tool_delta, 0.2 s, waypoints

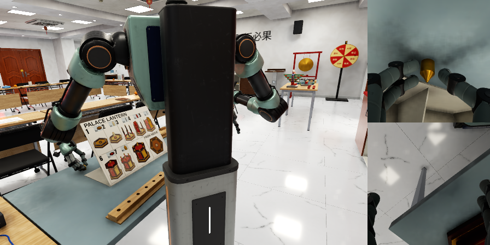R 255 415 1175, 0 100 0, -94 0 -34, 126, tips 0 -75 146, 12 74 147, -12 74 147. L -523 475 931, 51 86 0, 0 0 100, 25, tips 0 21 145, 12 -20 146, -12 -21 146. Base. Camera 1249, -1 28 96, 100 3 0

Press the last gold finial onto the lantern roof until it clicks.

R500499500500500500500t500500500i500500500m500500500 L500500502500501500504t500502501i500498500m500499500 B500500500
